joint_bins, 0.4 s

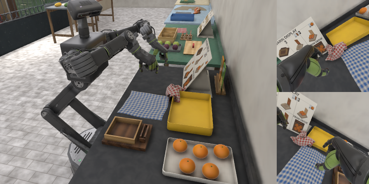R joints 115 46 -92 121 -101 78 -98, 450 -106 227, 1 18 -98, 100 -1 1, 45, tips 15 6 124, 15 88 126, 7 43 74, -10 40 66, -21 39 60. L joints 103 44 -86 118 71 -79 80, 474 105 188, -1 -17 -99, -100 -1 1, 29, tips 15 -16 124, 15 -78 126, 7 -44 75, -10 -40 66, -21 -39 60. Torso joints 326. Base. Camera 688 -1124 711, -25 83 -51, 96 27 -2

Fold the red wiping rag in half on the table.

128 128 128 129 127 128 129 120 128 128 128 128 128 128 128 128 128 128 128 128 128 128 128 101 119 110 98 97 159 120 50 128 125 128 128 135 127 127 128 127 128 128 127 128 127 127 129 128 128 128
